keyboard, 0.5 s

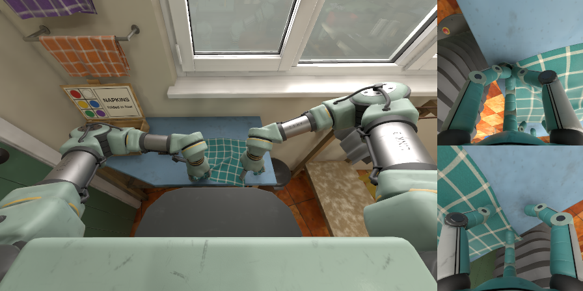R 130 603 283, 0 100 0, 35 0 -94, 53, tips 0 -34 147, 30 17 147, -30 17 147. L -81 605 263, 0 100 0, -26 0 96, 1, tips 0 11 144, 7 -2 144, -7 -3 144. Base. Head 0 54. Camera 619, 0 82 58, 100 0 0

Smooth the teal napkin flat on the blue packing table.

R> a1 s9 index -1 1 0 L> s6 x1
